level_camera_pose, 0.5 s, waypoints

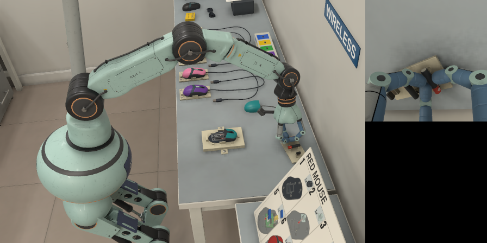R 255 1070 1088, 5 98 -21, 75 11 66, 7, tips 0 -8 133, 16 9 133, -7 3 133. Camera 1083, -7 65 76, 99 11 0
R564767522505598479575511566007t500500500i500500500m500500500

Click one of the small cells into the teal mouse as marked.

R564764522505598481574509566000t500503497i494496496m506497495
